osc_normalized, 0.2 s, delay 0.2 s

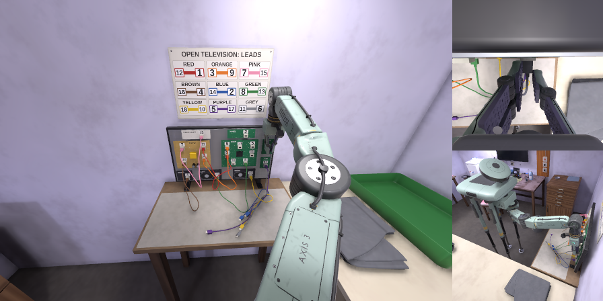R 873 -245 247, 20 -4 -98, 0 -100 4, 13. Base. Head -3 27. Camera 247 -5 561, 89 -5 -45, -5 -100 0

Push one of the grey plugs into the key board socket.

[0.002, 0.004, -0.003, -0.002, -0.009, 0.001, 0.61, 0.000, 0.000, 0.000, 0.000, 0.000]
